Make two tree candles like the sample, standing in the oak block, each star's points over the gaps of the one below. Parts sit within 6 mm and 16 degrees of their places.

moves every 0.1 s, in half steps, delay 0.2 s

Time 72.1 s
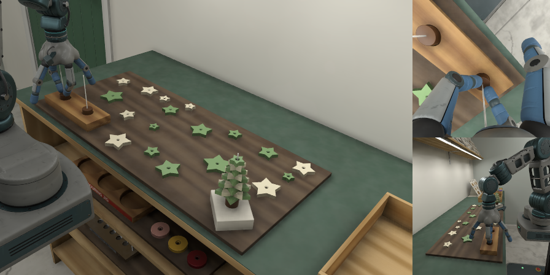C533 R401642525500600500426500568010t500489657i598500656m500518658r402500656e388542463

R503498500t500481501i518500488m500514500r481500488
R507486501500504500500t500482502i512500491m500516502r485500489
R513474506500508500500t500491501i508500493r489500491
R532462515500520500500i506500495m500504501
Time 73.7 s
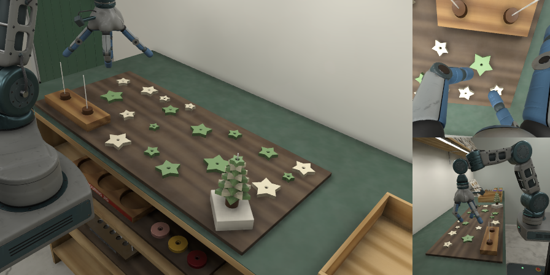C533 R436628542499600499489501599043t500469657i624500639m500531658r376500638e406546478

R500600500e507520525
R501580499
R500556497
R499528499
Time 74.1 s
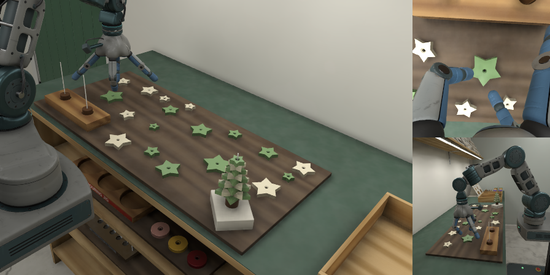C533 R437646542500600499490501600043t500469657i624500638m500531658r376500638e408550484

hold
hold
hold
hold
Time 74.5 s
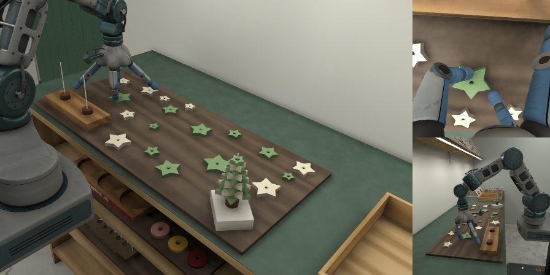C533 R437649542500600500490500600043t500469657i624500638m500531658r376500638e408551485

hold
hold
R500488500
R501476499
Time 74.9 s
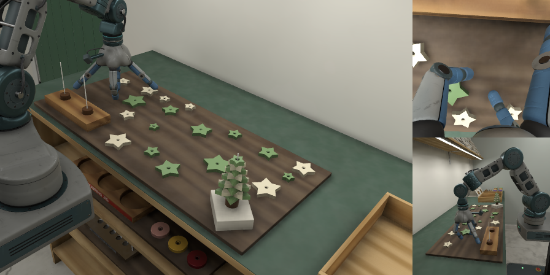C533 R437649542500600500490500600043t500469657i624500638m500531658r376500638e408551485

R514482496
R528494493500502500500
R533500490
R529502491500502500500
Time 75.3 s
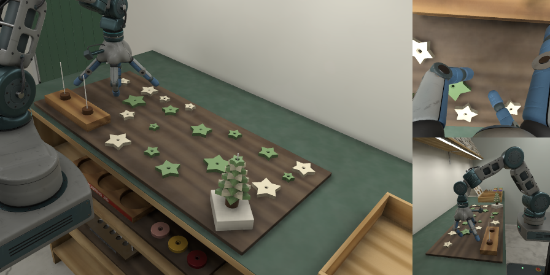C533 R441646541500600500491500600043t500469657i624500638m500531658r376500638e409550484

R517512494
R507522498
R500516500
R500506500
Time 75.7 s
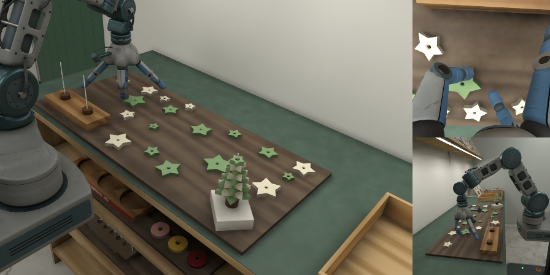C533 R444649540500600500491500600043t500469657i624500638m500531658r376500638e411551485

hold
hold
R510488498500496500500
R522476493500488500500
R545480486500478500500
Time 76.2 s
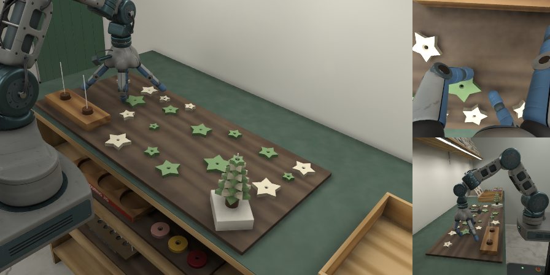C533 R444648540500600500490500600043t500469657i624500638m500531658r376500638e412550485

R560494484500472500500
R550512486500478500500
R526522492500488500500
R508518497
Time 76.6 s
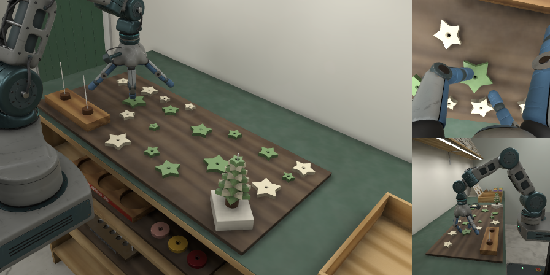C533 R454646538500600500475500597043t500469657i624500638m500531658r376500638e417550484

hold
hold
hold
R500502500t500506500m500494500
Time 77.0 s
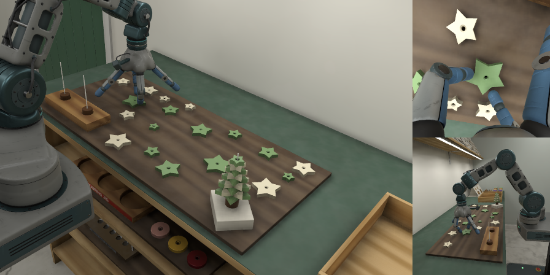C533 R456649537500600500472500596043t500469657i624500638m500531658r376500638e418551485

R500506500t500512500m500488500
Rt500512500m500488500
Rt500503499m500496498
Rt500510495i498500502m500484492r502500502
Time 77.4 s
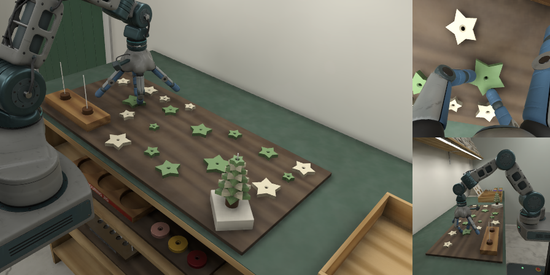C533 R456650537500600500472500596025t500479658i624500638m500523658r376500638e418551485

Rt500518490i495500504m500472484r506500505
Rt500523487i493500506m500466479r507500506
Ri493500506r507500506
Ri493500505r507500505
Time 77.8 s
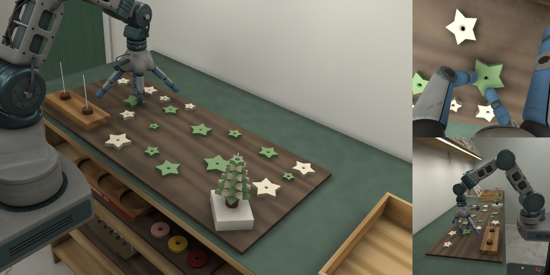C533 R456650537500600500472500596025t500478657i619500642m500522657r381500642e418551485

R500498500i493500505r507500505
R497486500i493500505r507500505
R491466498i493500505r507500505
R473444494500502500500i493500505r507500505
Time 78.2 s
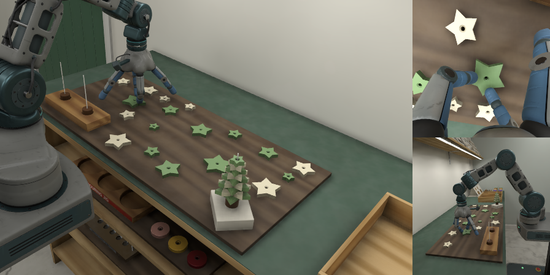C533 R455648537500600500472500596025t500479657i610500649m500523657r390500649e418551485

R456428492
R446418489499502501500t500522488i499500500r501500501e450480463
R444414487499504501500i503500498r497500498
R441414487
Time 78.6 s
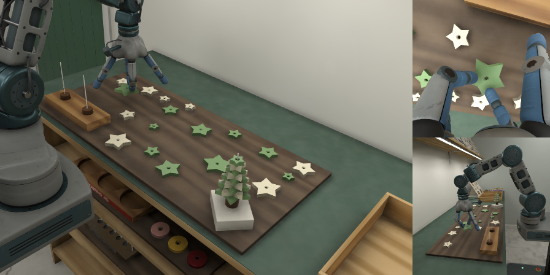C533 R446632535500600500474500596025t500479657i605500653m500523658r394500653e410546478

R440416489500504500500i498500501r497500498
R436420488499504501500i498500501
R428426484499504501500
R416448483499504501500i498500501
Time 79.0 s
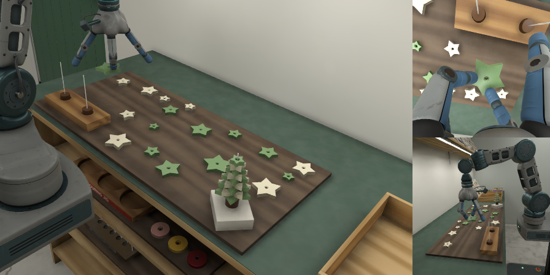C533 R432615532500600500477500597025t500479657i605500652m500523658r391500651e400542469

R406468482
R404492481497502500500i497500501
R411508482
R430516485500502500500i497500501
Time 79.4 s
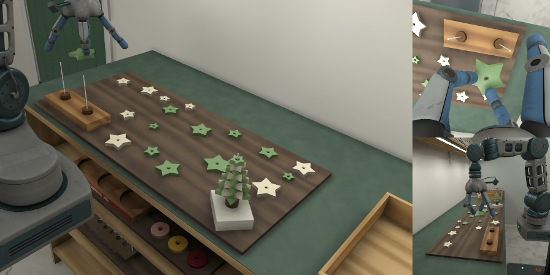C533 R413609528500600500479500598025t500479657i603500653m500523658r391500650e391540460

R451514491i495500502
R477508495
hold
hold
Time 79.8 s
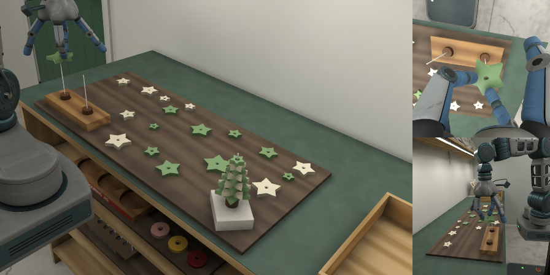C533 R404612526501600500480500598025t500479657i598500655m500523658r391500650e387540456

hold
R501510499499502501500
R501520499
R501528499500502500500
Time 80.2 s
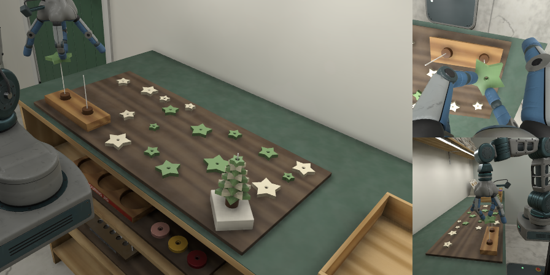C533 R404613526500600500480500598025t500479657i598500655m500523658r391500650e387540457

R500534500
R500552500
R500570500
R500580497e497508519
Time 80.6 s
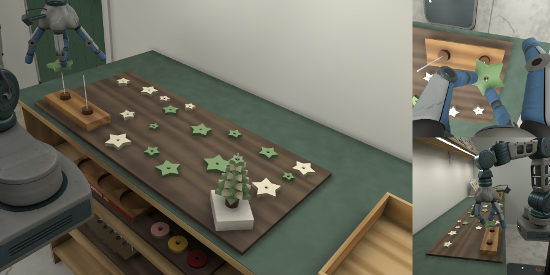C533 R404623526500600499481501598025t500479657i598500655m500523658r391500650e387540458

R500578497e498510520
R499562499e502508518
R501542501e502504513
R500520500
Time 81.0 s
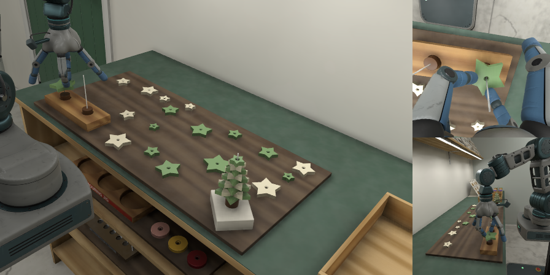C533 R404638526500600499481501598025t500479657i598500655m500523658r391500650e388542463

R499506499
hold
hold
Rm500466479
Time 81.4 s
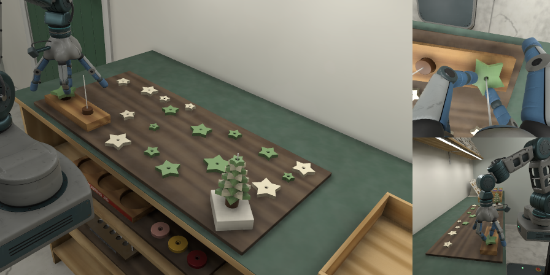C533 R404640526500600500481500598025t500479657i598500655m500523658r391500650e388543464

R501502499t500515492i507500497m500475486r496500497
Rt500501497i518500490m500493495r494500496
R503498500t500491500i521500487m500507499r488500490
R507482498500498500500t500490501i516500489m500509500
R515462492t500491502i511500491m500511502r491500492
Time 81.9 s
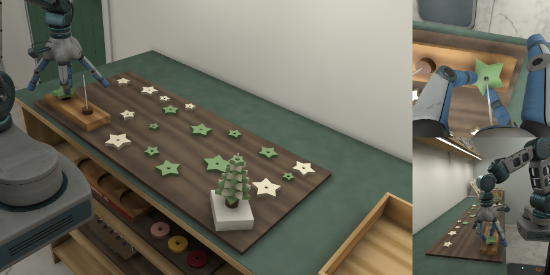C533 R404639526500600500481500598031t500474656i615500646m500524656r383500644e388542464

R530438482500494500500t500497501i507500494m500505501
R547422472500488500500r497500497
R555412469500488500500
R558412466499488501500
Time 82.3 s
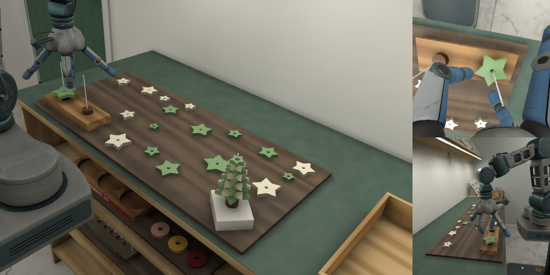C533 R412625522500600500475500597044t500469658i623500639m500531657r377500639e388541457

R567424461497486500500
R579440455499486499500
R587466449500486500500
R594490444499488501500
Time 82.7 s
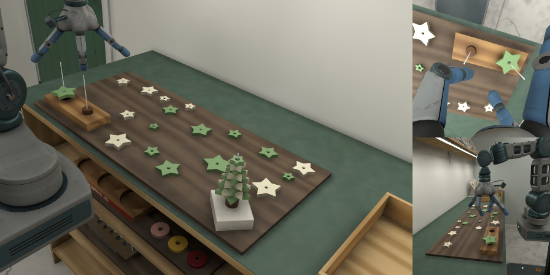C533 R424611514500600501467499594043t500469657i624500638m500531657r376500638e389540451

R598512446497488500500
R598524446499488499500
R594532444499488499500
R594536444499488499500
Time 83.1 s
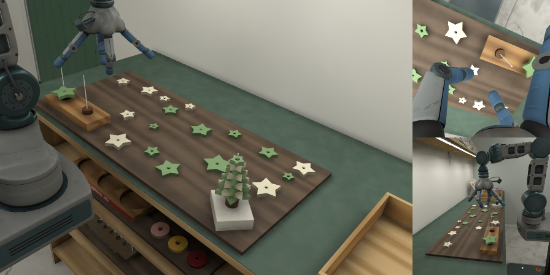C533 R447613501499600501457499590043t500469657i624500638m500531657r376500638e394540452

R594538447499488499500
R594538447499488499500
R592538446499488499500
R592538446500488497500
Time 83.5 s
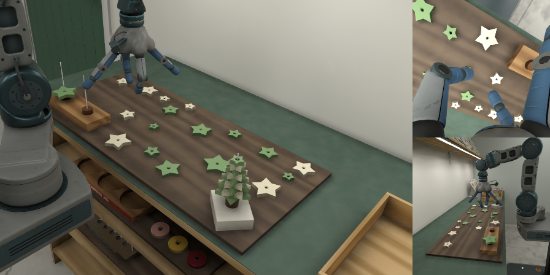C533 R467621490499600500448499585043t500469657i624500638m500531657r376500638e403540457

R592538446500488497500
R592536446499486499500e576510518
R594536447499486499500
R592538446500488497500
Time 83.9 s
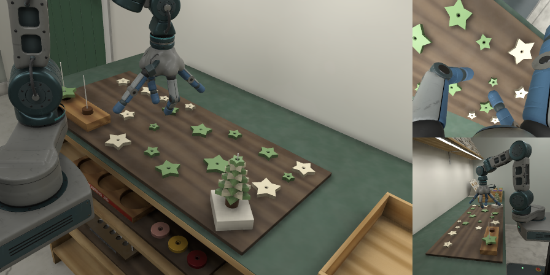C533 R487629478499600500440499580043t500469657i624500638m500531657r376500638e419540461

R595538446500488497500
R594538447500488497500
R590536449500488497500
R584534452500490500500
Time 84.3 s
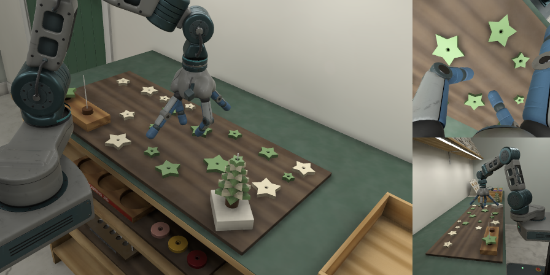C533 R504636468499600500433500574043t500469657i624500638m500531657r376500638e438544461

R567528461500492500500
R548518474500494497500
R522508488
R508502497
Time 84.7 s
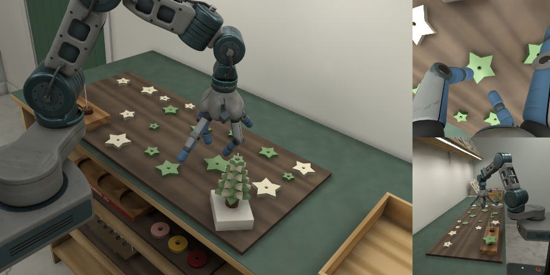C533 R520642459499600500428500570043t500469657i624500638m500531657r376500638e453548458

R500500500
R500500500500500500500
R499502501
R500514500
R499528499
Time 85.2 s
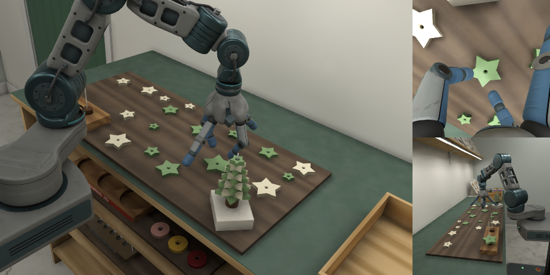C533 R520643459500600500428500570043t500469657i624500638m500531657r376500638e454548458

R499532499
R500526500
R500514500
hold
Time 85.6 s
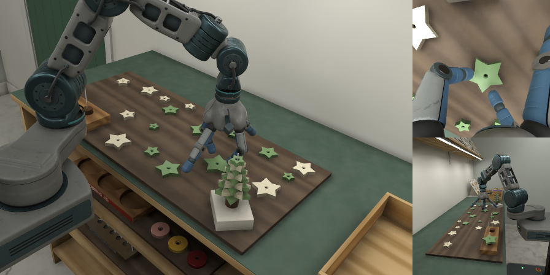C533 R520649459500600500428500570043t500469657i624500638m500531657r376500638e456549458

hold
hold
R500504500t500512500m500489500
R500506500e501508501
Rt500512500m500488500e499508501
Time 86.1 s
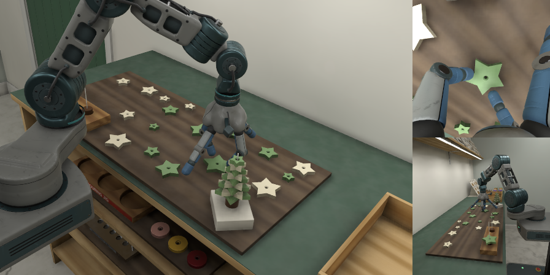C533 R520649459500600500428500570039t500471658i624500638m500529657r376500638e457550458

Rm500495500
Rt500505497m500494497
R499504501t500513492i497500502m500481489r503500502
Rt500520488i494500506m500470482r506500505
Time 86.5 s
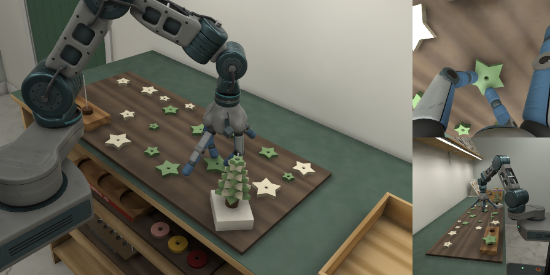C533 R520650459500600500428500570025t500479658i624500638m500523658r376500638e456551458

Rt500523487i493500506m500467479r507500506
Ri493500505r507500505
R499500501i493500505m500466479r507500505
R492486503i493500505r507500505
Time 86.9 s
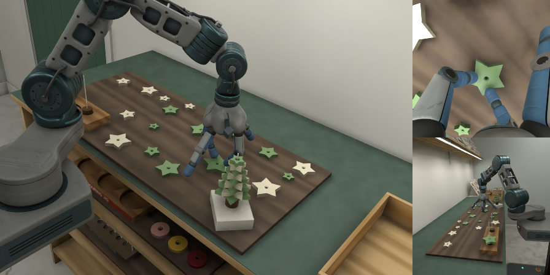C533 R520650459500600500428500570025t500479658i616500645m500523658r384500645e456551458

R482470508500502500500i493500505r507500505
R457458521500508500500i493500505r507500505
R431452535500514500500i493500504r507500504
R414448544500516500500i494500504r507500504
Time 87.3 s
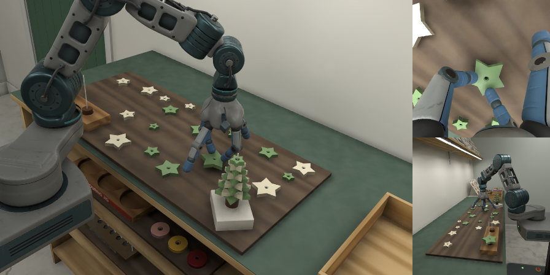C533 R515645461500600500430500571025t500479658i608500650m500523658r392500650e450548459

R410448545500518500500r506500503
R410448545499518501500i496500502r506500503
R410448545500518503500i500500499r505500502
R410448545500516503500
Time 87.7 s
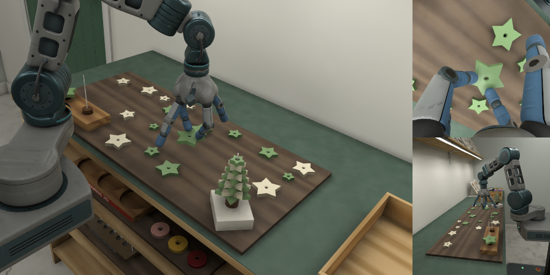C533 R497633470501600500440501580025t500479658i602500654m500523658r399500654e429542461

R410448545500516503500i498500501r502500501
R410446545500516503500i495500503
R410446545499518501500
R409450547499518501500
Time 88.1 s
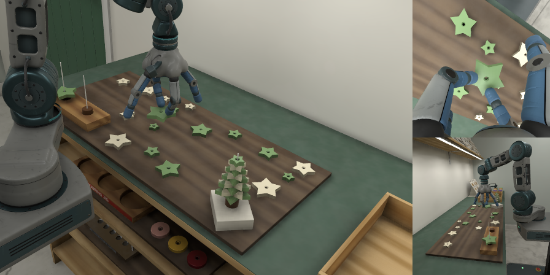C533 R477622480501600500450500587025t500479658i600500655m500523658r402500656e410540459

R408454548501518501500
R405460549501518501500
R403466550500518503500
R402476552500516503500
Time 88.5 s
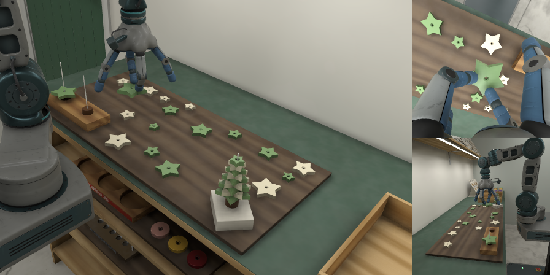C533 R455611491501600500464500593025t500479658i598500656m500523658r403500656e395540453

R402486552500516503500i501500499
R401494550500516503500
R408500548501514501500
R432510536501510501500i499500500e484496494
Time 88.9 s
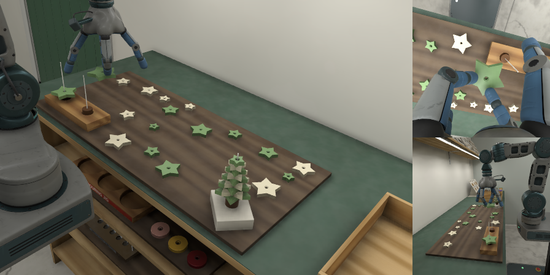C533 R436609501500600499475501597025t500479658i598500656m500523658r403500656e388540447

R461520522501506501500
R483516509
hold
hold
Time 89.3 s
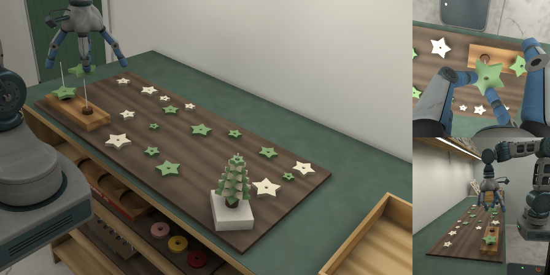C533 R426612506500600500480500598025t500479658i597500656m500523658r403500656e386540446

hold
R501510499
R501520499
R500528500
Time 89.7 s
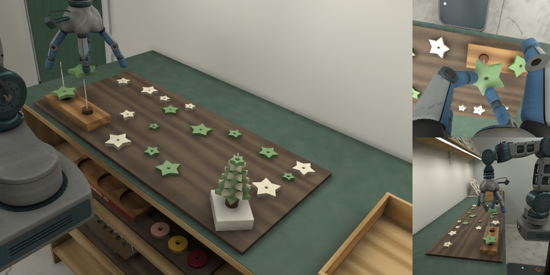C533 R426613506500600500480500598025t500479658i597500656m500523658r403500656e386540446

R500534500
R500552500
R500570500
R500580500
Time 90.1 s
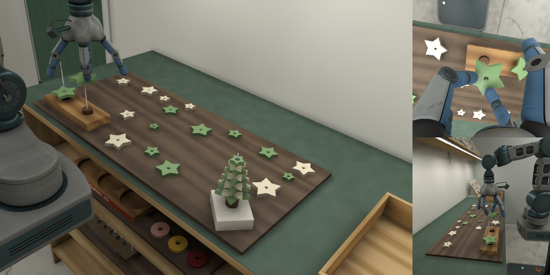C533 R426621506500600500480500598025t500479658i597500656m500523658r403500656e387539448

R501578499
R501562499
R500542500
R499522499
